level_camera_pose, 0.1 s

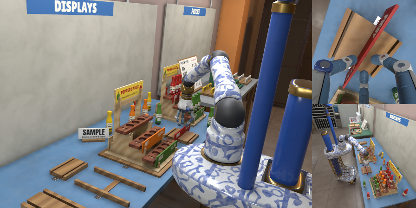R 211 625 1562, 0 100 0, -88 0 47, 30, tips 0 -23 146, 20 11 147, -19 11 147. Base. Camera 715, 3 32 95, 100 -9 0
R553656641500600500412500547030t500500500i500500500m500500500 B500500500

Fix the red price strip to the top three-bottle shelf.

R553658641500600500412500547030
